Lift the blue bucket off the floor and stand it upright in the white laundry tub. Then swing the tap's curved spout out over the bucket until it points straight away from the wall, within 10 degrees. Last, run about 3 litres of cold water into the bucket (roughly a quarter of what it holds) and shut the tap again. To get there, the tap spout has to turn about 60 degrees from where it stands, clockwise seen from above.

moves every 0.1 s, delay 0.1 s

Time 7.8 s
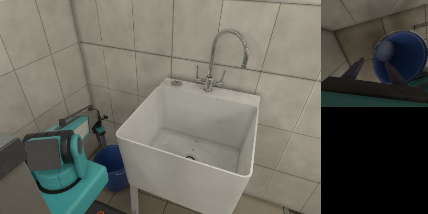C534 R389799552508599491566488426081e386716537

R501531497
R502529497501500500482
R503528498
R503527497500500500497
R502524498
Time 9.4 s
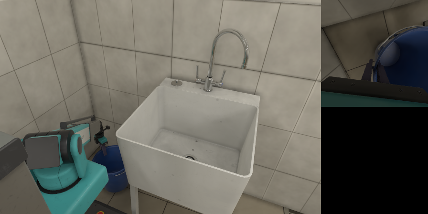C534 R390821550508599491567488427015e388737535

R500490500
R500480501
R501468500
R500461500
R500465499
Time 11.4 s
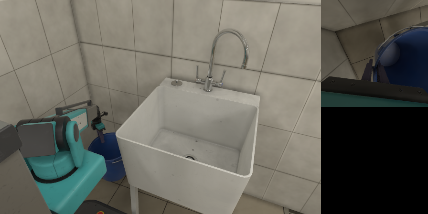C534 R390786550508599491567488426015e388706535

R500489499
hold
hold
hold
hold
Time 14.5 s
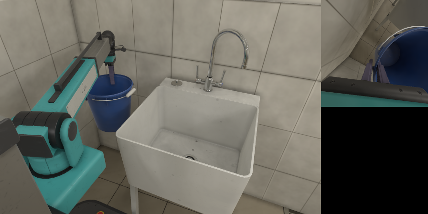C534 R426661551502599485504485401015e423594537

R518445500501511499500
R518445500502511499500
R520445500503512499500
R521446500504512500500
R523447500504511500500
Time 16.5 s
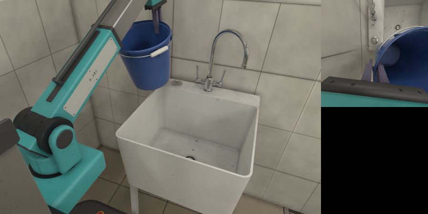C534 R499581535509599512449515416015e483524508

R548502468497505499500
R546507466497506500500
R543511464497506501500
R540516462496507501500
R536521462496508502500
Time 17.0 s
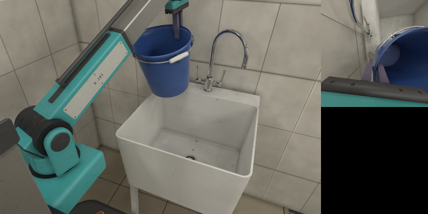C534 R526584517510599509441513421015e507528492

R532526462496509503500
R528530461496510504500
R525533461495511505500
R522535462495512505500
R520537463496513505500
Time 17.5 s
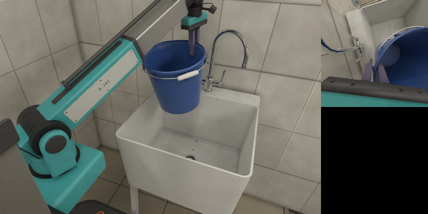C534 R542600497506600503427506432015e522542478

R518539463497514505500
R517541464496514506500
R517541466496515506500
R518541468497516506500
R519542469497517505500
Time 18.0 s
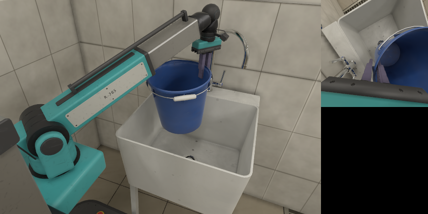C534 R550619480499600499413498451015e532557467

R521542470497517505500
R523542473497517504500
R525542475498517504500
R525544477498517503500
R524546481499515503500
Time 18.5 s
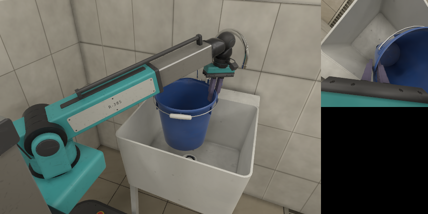C534 R563645464492600498402492484015e549582453

R522547484499513503500
R518548487499511503500
R514548491499508502500
R508542495500504502500
R503534498
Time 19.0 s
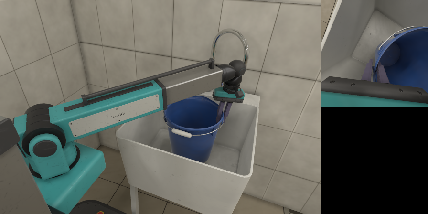C534 R573670458491600499400491504015e557603447

R500524500
R499518501
R499513501
R499510500
R499505500500501503500
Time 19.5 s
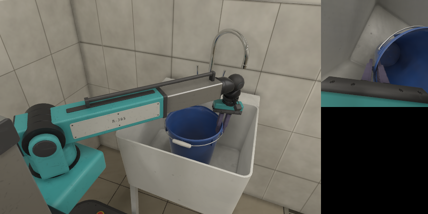C534 R573682458490600500401490504015e558612447

hold
hold
hold
R500500500501500501535
hold
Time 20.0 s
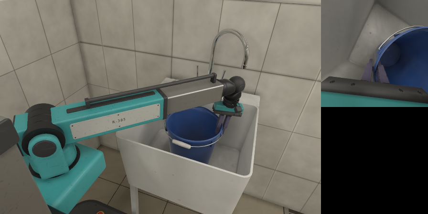C534 R574683458489599500401489505015e559613447

hold
hold
hold
hold
hold
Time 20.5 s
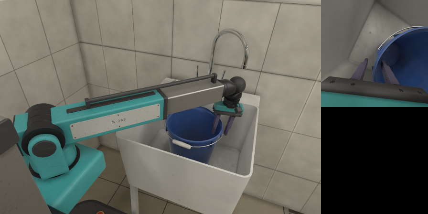C534 R574683458488599501401488505050e559613446

hold
R500495500
R502485500
R503473500
R505462499
R505455499501500499503
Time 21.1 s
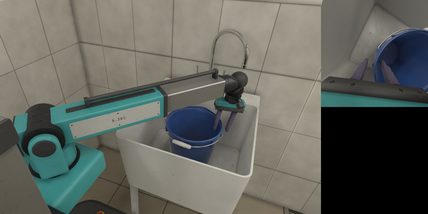C534 R575673457488599501401488505050e561604446

R505450500504499498500
R504449501509498497505
R504450502514497496500
R504454503517497495500
R506456505518497495500
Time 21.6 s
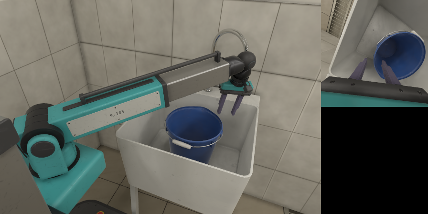C534 R577647458494598519400494500055e559583436

R510457508519497497505
R514457509519497499500
R516456510519497500500
R517456511520498501500
R518455511520498501505
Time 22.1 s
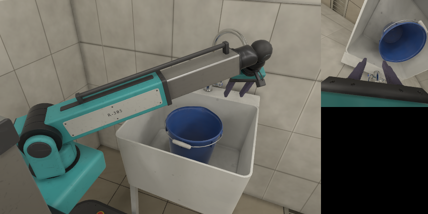C534 R583627462495588547400497494060e562572424

R519456511520498501500
R519457511519498501500
R518458511519498501500
R517459511519498501504
R516461510519498500500
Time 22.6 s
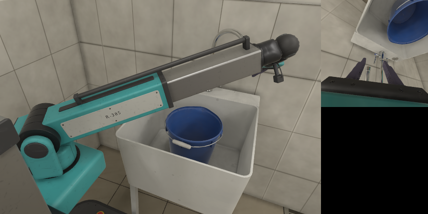C534 R593602468490565576401498489069e576563411

R514467508516499500500
R510476506511499501500
R506485504507499501500
hold
hold
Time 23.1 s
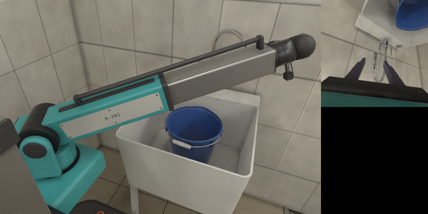C534 R598591471488550586401500487069e582562407

hold
R499504508500500500494
R498508516500500500483
R496513524
R495515528500500500472
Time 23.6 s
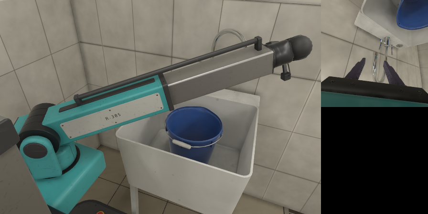C534 R597593475488550586401500487069e582564409

R495516530
R495515529500500500495
R496512524
R497509517
R498505509
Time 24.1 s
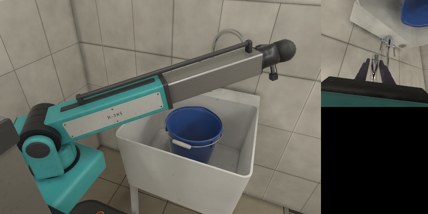C534 R595601490488550586401500486036e579571423

hold
R500500500
R500500500500500500482
hold
hold
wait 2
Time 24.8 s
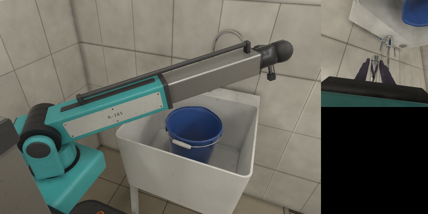C534 R594601490488550586401500487033e579572424

hold
R500499500500500500493
hold
R496499497500501500500
R490499493500502500500
R480499488500503500500
R472499485500504500500
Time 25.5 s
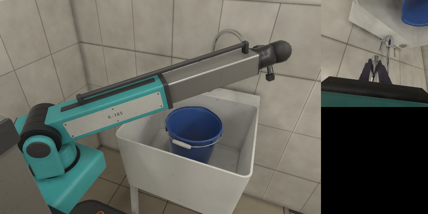C534 R592601489491550586401500489022e573572421

R466500484500506500504
R463500486500506500500
R462500490500505500500
R461500494500504500500
R461500497500505500500
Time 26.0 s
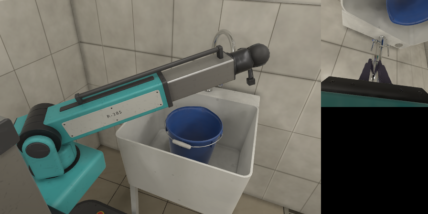C534 R576601482499550587400500499022e554573415

R461500500500505500500
R462500503499505500500
R463500507499505500500
R468500508500504500500
R476500508500503500500
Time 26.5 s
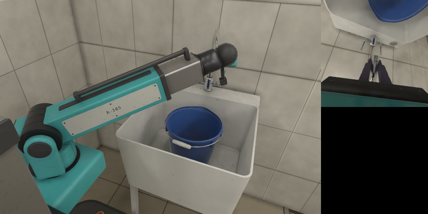C534 R555601483509550586401500511023e524574415

R485500505500502500500
R493500503
hold
hold
R500500500500499500529
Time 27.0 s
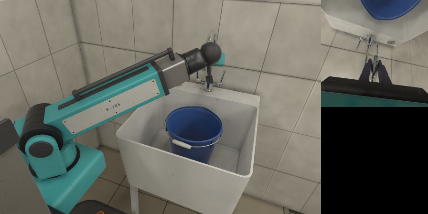C534 R550601484512550586401500514023e519574416

hold
hold
hold
hold
hold
